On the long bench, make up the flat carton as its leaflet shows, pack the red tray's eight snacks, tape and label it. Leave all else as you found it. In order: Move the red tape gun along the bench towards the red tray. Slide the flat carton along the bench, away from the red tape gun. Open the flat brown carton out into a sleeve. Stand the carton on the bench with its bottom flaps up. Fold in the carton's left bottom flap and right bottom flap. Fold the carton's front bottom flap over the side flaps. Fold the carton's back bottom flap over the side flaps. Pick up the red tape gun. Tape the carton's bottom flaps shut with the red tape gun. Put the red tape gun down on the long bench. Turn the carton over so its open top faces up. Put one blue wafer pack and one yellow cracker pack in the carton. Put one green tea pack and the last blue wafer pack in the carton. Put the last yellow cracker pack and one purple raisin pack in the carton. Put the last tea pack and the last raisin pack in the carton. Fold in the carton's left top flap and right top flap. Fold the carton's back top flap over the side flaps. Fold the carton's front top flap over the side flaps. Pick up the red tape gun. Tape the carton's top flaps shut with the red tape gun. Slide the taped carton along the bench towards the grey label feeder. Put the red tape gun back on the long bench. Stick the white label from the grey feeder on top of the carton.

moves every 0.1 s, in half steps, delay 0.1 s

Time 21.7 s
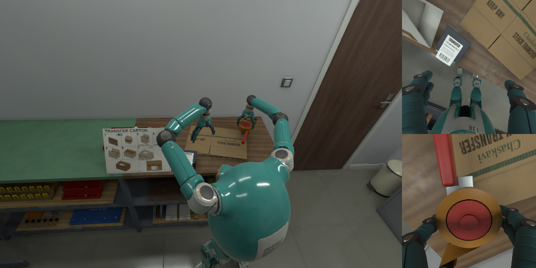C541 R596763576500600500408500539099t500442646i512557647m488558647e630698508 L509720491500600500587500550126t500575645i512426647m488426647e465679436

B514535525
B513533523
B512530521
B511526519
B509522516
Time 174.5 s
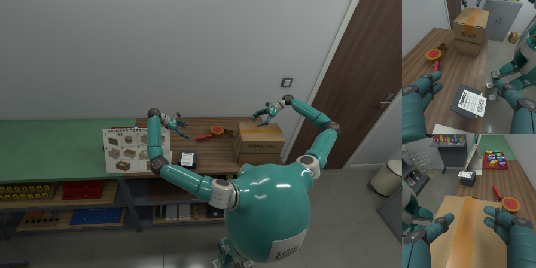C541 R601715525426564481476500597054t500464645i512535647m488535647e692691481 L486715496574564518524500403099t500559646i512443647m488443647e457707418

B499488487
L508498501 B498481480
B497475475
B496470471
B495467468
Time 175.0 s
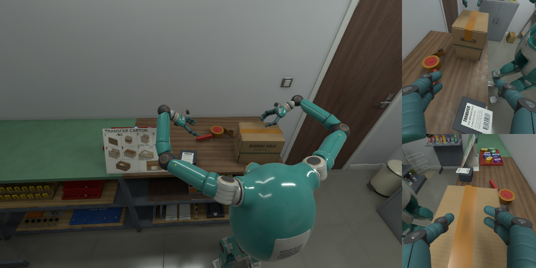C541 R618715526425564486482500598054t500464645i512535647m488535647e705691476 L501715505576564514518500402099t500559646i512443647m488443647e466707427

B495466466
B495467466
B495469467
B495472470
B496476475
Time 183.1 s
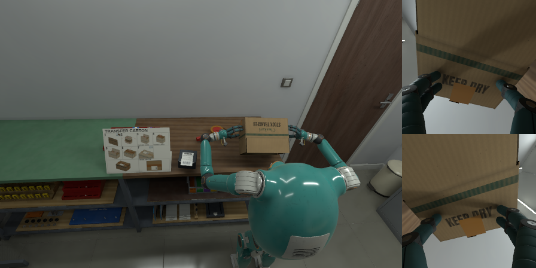C541 R654736526402490517502409460101t500440645i512558646m488558646e733756446 L574736523597489522501591541100t500559645i512441646m488442646e522764439

R493500499481506508500e510500488 L508502499481490495500i500501501
R493500499482506506500 L508504499481490495500i500502501
R494500498482508506500t500505501 L511504499481490495500t500501501
R494502498482508506500 L510504500483492496500
R493502499482506506500 L508506499483492496500
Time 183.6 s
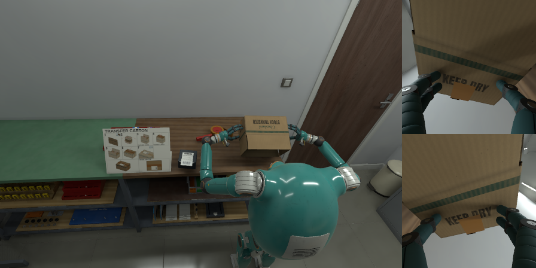C541 R654737527404490527503403476101t500440645i512558647m488558646e736756443 L574736523594489533503597525100t500559645i512441647m488442646e521767433

R493504499481506505500t500506501 L508508499481490498500
R491504498481506505500 L511508499481490498500
R493504499482506506500 L511508499481492498500
R491504498481506505500 L511508499481492498500
R491504498481506505500t500507501 L510508500481492498500i500502500e486496486
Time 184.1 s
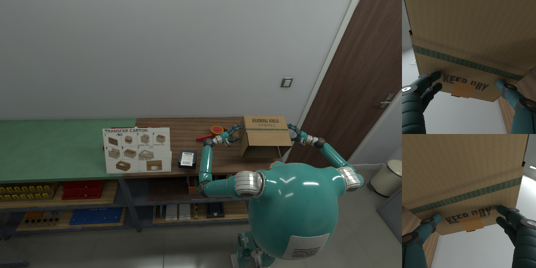C541 R655739528407495535503400492102t500440645i512558647m488558646e740753440 L574738523590493543504600508100t500559645i512441647m488442646e519768428

R491504498481506505500 L510508500481492498500e485494487
R491504498481506505500 L511508499481492498500i500503500
R491504498481506505500 L510510498481494498500i500503501
R492502501481506505500t500508502 L511508499483494499500
R490502500481504505500 L510508500483494499500
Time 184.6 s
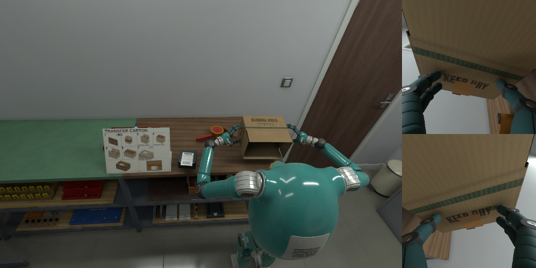C541 R655741528410502543502400509101t500440645i512558647m488558646e745748438 L575740523586500550505599491101t500560645i512442646m488442646e514767424

R490504500481504505500e513472506 L511508499480494499500
R490506500473506504500 L511510499473492498500
R490506500466508503500 L513514500467490499500
R489508501462508502500 L513516500464490499500
R489510501462508502500t500509501 L513516500463492501500
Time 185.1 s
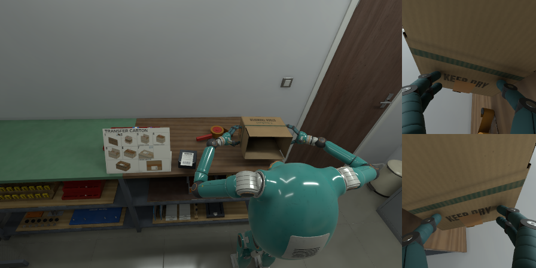C541 R656744529413515547501406533102t500440646i512558647m488558646e750735440 L575743524582513556508594467101t500560645i512442647m488442646e508762423

R490510502462506502500 L513516500463494501500
R489510504462506502500 L513518500462494500500t500500501
R489510504463506501500 L513518500462494500500
R487512503463506501500 L514518499463496501500i500504501
R487512503463506501500 L514520499463496501500
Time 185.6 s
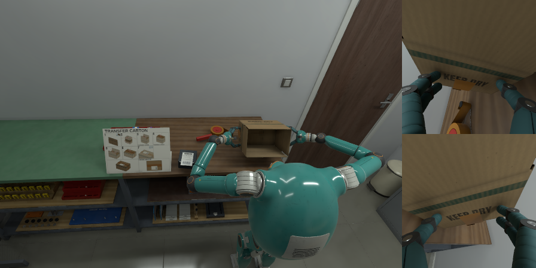C541 R656749530417535542499422563100t500441646i512558647m488558646e752717447 L575748524577533554510578438100t500559646i512441646m488442646e501752426

R487512503463508501500 L514520501463494501500t500501499
R489510504462508500500t500508500 L514518501463496501500i500505501
R488512505462508500500e480470530 L514516499463496501500
R488512505463506501500 L513518500463498501500
R486512504463506501500 L513518500464500499500i500506501
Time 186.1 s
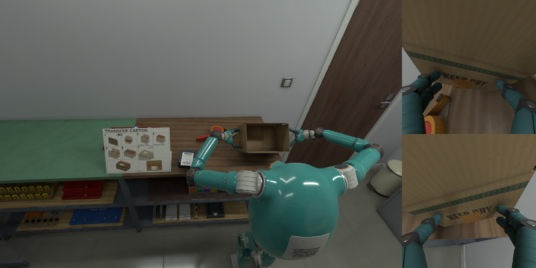C541 R657754530421553531498447585100t500442645i512558647m488558646e748707454 L575753524574551544513552416100t500558645i512440646m488442646e500745433

R488516505463506501500t500507501 L513522500463500498500
R488514505462504502500 L513520500463502498500i500507501
R488516505463504504500 L514522501463502495500t500502500
R488518505463504504500t500506502 L513522500464502494500
R488518505462504505500 L513520500465502492500i500508501
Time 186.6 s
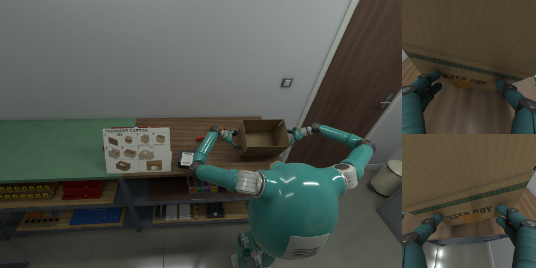C541 R657759531422562511497479598099t500442645i512558647m488558646e742707462 L575759525575561525515520403100t500559645i512441646m488442646e504741442

R488518505464504507500 L513522500465502492500
R488520505464506507500 L513522500465502489500
R488522505464506509500 L513524500466502485500
R488524505463506514500e469546522 L513526500468502482500
R489526504466508516500e470560514 L513526500471500482500
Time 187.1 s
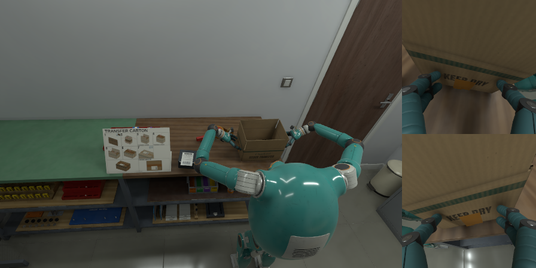C541 R657765531420559489496513599100t500441646i512558647m488558646e734713470 L575765525581558504515486402101t500559645i512441646m488442646e510741449

R487528503478508511500t500507501e481554505 L513526500482500488500
R487524503e490538497 L514524499t500501501i500508502
R487524500e497526495 L514526496497502497500t500500501
R486512504 L511518499
Rt500507501 Li500505501
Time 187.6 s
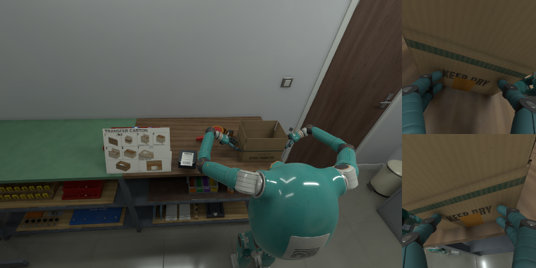C541 R657771531416552483496526597101t500440645i512558647m488558646e728725472 L576771525586552499514475404102t500562646i512444647m488442646e515744451

Lt500497500
R486506501
Lt500496500i500503501
R490502500 L508502499t500496501
R507494501 L491494498500502500500t500496501i500503501
R526482500504504498500 L473480496502502501500t500496501i500503501
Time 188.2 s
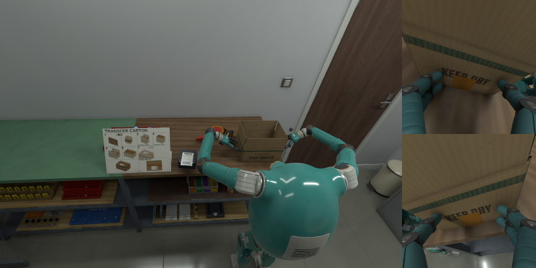C541 R657772531416552483496526596100t500442646i512558647m488558646e728725472 L576772524586552498514474404100t500560645i512444647m488442646e515744451

R544454497508502496500t500501500 L458452494507502504500t500499500i500499500
R546432491512500495500t500496499 L456430490511504506500t500501499i500497499e462460490
R537414489517496495500t500495499 L464416484514506509500i500496499
R529408487517494495500e536442475 L473410483515506507500t500501500
R524406486518496494500t500498500 L479406485516504505500
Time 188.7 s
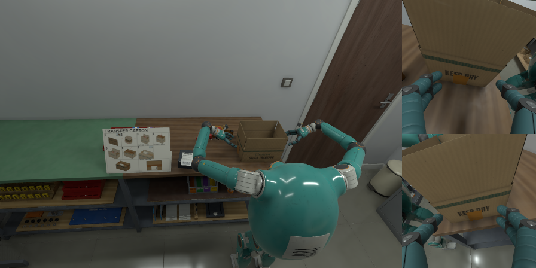C541 R667755530418556488496516599099t500443646i512558647m488558646e737717466 L566755521583556501511484402099t500559645i512443647m488442646e507737449

R521414486517496495500 L481414485515504507500
R517428488514494496500 L484428485512504507500
R515440491511496496500 L488438490511504506500
R511450493510498498500 L488450493510504503500
R509460495507498498500 L492462494506502502500
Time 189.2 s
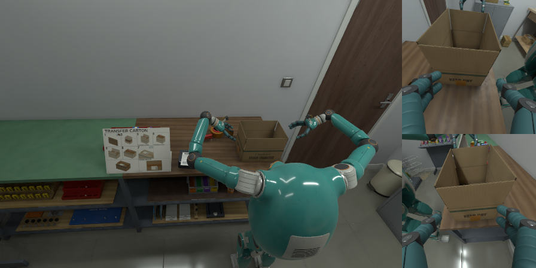C541 R672734527421561493493502600100t500441646i512558647m488558646e743704461 L561734518579561505509498400099t500559646i512442647m488442646e501727447

R505480497 L495480496503502503500
hold
hold
L500500500
hold
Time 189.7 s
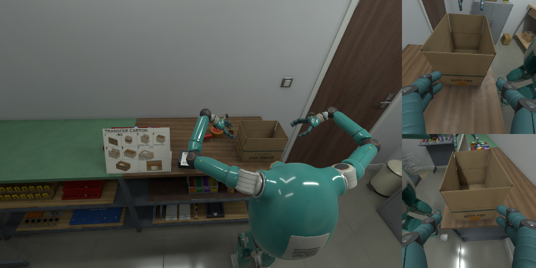C541 R673731526422562494493500600100t500441646i512558647m488558646e744702459 L560731517578562506507500400099t500559646i512442647m488442646e500724447

L500500500
hold
R497500500
hold
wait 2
R516484490507490485500 L509490502508518512500t500491500i500508500m500509500
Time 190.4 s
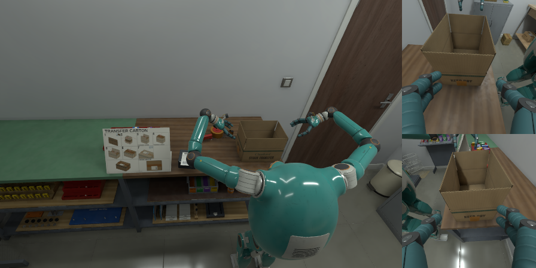C541 R673730526422562494493500600100t500441646i512558647m488558646e744702460 L560731517578562506507500400099t500559646i512442647m488442646e500724447

R531466478514478470500 L517480504517538524500t500487500i500512500m500513500
R539456475516474461500e493448499 L520474504520546529500i500512500m500513500
R541460472516472459500e492448501 L522478502520546532500i500512500m500512500
R540456470516472459500 L522478502520544532500t500497500i500505500m500505500e534440541
R538458469516472459500 L522480502519544531500t500496500i500505500m500505500e527426533
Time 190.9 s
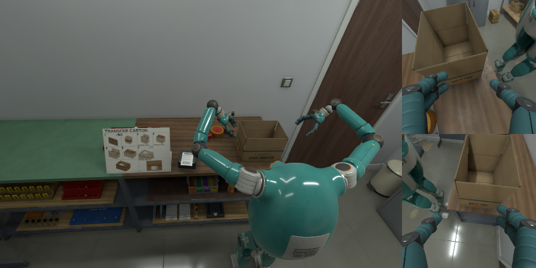C541 R681722521442581490473493596100t500441646i512558647m488558646e743692459 L564726518564577493475512404074t500547646i512456647m488457646e508715458

R540456470519472458500 L520474501520544529500t500498500i500501500m500501500e525418523
R540460470517472457500 L520476501520544529500i500506500m500506500e528420520
R537460471514472460500 L520476501520544529500t500497500i500502500m500501500e530420514
R534464474515474463500 L520480501520544529500t500494500i500504500m500504500e533430514
R529466477512478469500 L523478501520546529500t500486498i500509499m500509499e534436509
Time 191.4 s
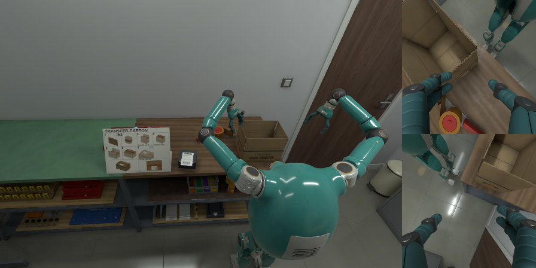C541 R693711513481598493447495584100t500441646i512558647m488558646e742682458 L569720518534593488433515427065t500544646i512462647m488462646e516694464

R524476481510484475500e501472486 L523480498519544531500t500498500i500501500m500501500e535438508
R513488490506492487500e502478488 L521478499520544529500i500497500m500496500e533442504
L521480499518542528500e530444498
R500500500 L513488500512524517500e517464498
R500500500500500500500 L504496501503508505500t500501500e504488498
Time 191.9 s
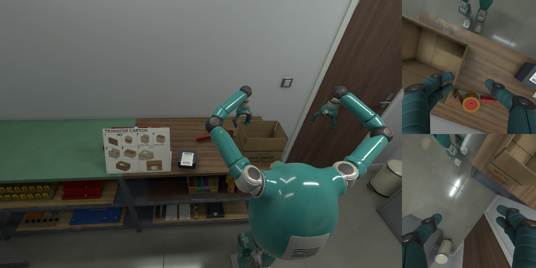C541 R699705509499600500436500577100t500441646i512558647m488558646e742677455 L574715518503600498407502463059t500539646i512463647m488463646e525677466

Li500499500
hold
hold
hold
B500501501
